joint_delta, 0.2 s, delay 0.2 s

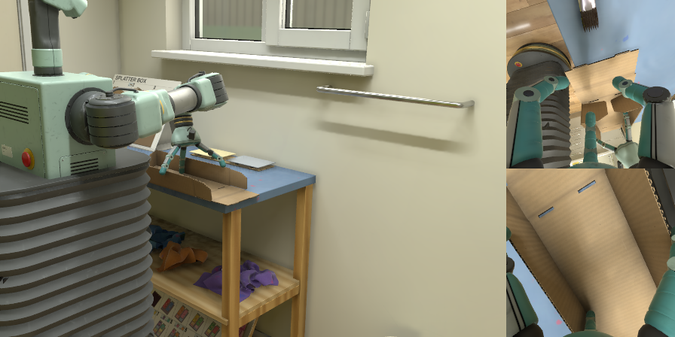R joints 96 -8 -107 64 -116 116 89, 493 46 30, -10 -29 -95, -55 82 -19, 142, tips 0 -109 127, 96 55 128, -96 55 128. L joints 65 76 -61 103 -107 97 11, 441 388 58, 11 -37 -92, 96 28 0, 74, tips 0 45 147, 39 -22 147, -39 -23 147. Torso joints 260. Base. Camera -593 -1152 483, 73 63 -26, 66 -75 2

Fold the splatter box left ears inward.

R486506503491510496486500t500504503i499500501m501501500 L441555509526574386361499t500500500i500500500m500501501 B500500500
